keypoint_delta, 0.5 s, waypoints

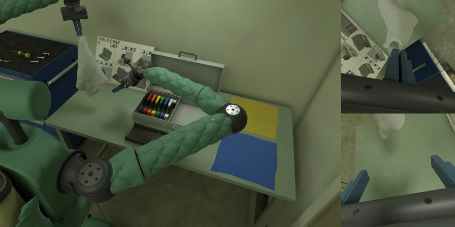R -255 767 1051, -72 64 25, 33 0 94, 110. L -438 512 1127, 0 100 0, -94 0 -33, 2. Base. Camera 1835, 2 68 73, 100 -3 0

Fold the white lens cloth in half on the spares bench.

R500500500 L500499499496499508508499494 B500500500
